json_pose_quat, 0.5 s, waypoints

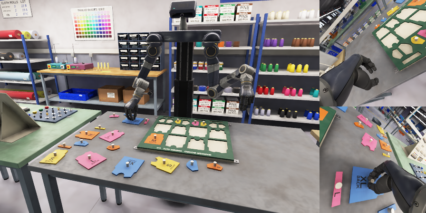R 441 -261 21, 0 0 -100, 87 -50 0, 5, tips 15 35 125, 24 54 126, 6 57 126, -10 40 66, -21 39 59. L 342 420 118, 0 0 -100, -100 0 0, 21, tips 15 -28 125, 23 -65 125, 6 -65 125, -10 -41 66, -21 -39 60. Base. Camera 1535 224 513, -91 -25 -33, -26 97 -1
{"right": {"position": [0.441, -0.261, 0.021], "rotation": [0.000, -0.865, -0.501, -0.001], "gripper": 0.005, "thumb": [0.015, 0.035, 0.125], "index": [0.024, 0.054, 0.126], "middle": [0.006, 0.057, 0.126], "ring": [-0.010, 0.040, 0.066], "little": [-0.021, 0.039, 0.059]}, "left": {"position": [0.342, 0.420, 0.118], "rotation": [0.000, -0.708, 0.707, 0.001], "gripper": 0.021, "thumb": [0.015, -0.028, 0.125], "index": [0.023, -0.065, 0.125], "middle": [0.006, -0.065, 0.125], "ring": [-0.010, -0.041, 0.066], "little": [-0.021, -0.039, 0.060]}, "base": [0.000, 0.000, 0.000]}

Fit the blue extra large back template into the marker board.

{"right": {"position": [0.441, -0.259, 0.037], "rotation": [0.003, -0.867, -0.498, 0.002], "gripper": 0.000, "thumb": [0.016, 0.044, 0.122], "index": [0.023, 0.052, 0.124], "middle": [0.006, 0.052, 0.123], "ring": [-0.010, 0.040, 0.061], "little": [-0.021, 0.039, 0.056]}, "left": {"thumb": [0.015, -0.029, 0.124], "index": [0.023, -0.064, 0.125], "middle": [0.006, -0.064, 0.125], "little": [-0.021, -0.039, 0.059]}}
